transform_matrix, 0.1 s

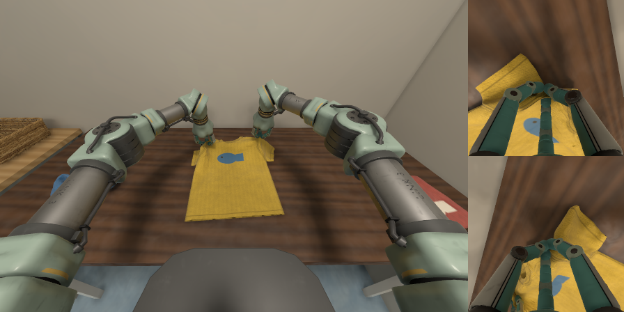R 742 -122 894, 39 0 -92, -92 1 -39, 0, tips 0 -2 146, 6 5 148, -8 3 148. L 730 132 862, 34 0 -94, 94 0 34, 3, tips 0 4 148, 10 -6 147, -12 -7 147. Base. Head 0 40. Camera 113 0 1297, 76 0 -65, 0 -100 0
right matrix: -0.006 -0.921 0.390 0.742 -1.000 0.005 -0.002 -0.122 0.000 -0.390 -0.921 0.894; gripper: 0.000; thumb: 0.000 -0.002 0.146; index: 0.006 0.005 0.148; middle: -0.008 0.003 0.148
left matrix: 0.001 0.939 0.343 0.730 1.000 -0.001 0.002 0.132 0.002 0.343 -0.939 0.862; gripper: 0.003; thumb: 0.000 0.004 0.148; index: 0.010 -0.006 0.147; middle: -0.012 -0.007 0.147
base: 0.000 0.000 0.000
head: 0.000 0.699

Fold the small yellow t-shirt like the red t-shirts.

right matrix: -0.006 -0.919 0.394 0.738 -1.000 0.005 -0.002 -0.122 0.000 -0.394 -0.919 0.907; gripper: 0.055; thumb: 0.000 0.029 0.121; index: -0.033 -0.019 0.106; middle: 0.033 -0.019 0.106
left matrix: 0.000 0.929 0.369 0.728 1.000 0.000 0.002 0.133 0.002 0.369 -0.929 0.888; gripper: 0.045; thumb: 0.000 -0.030 0.121; index: -0.027 0.016 0.110; middle: 0.026 0.015 0.112
base: 0.000 0.000 0.001
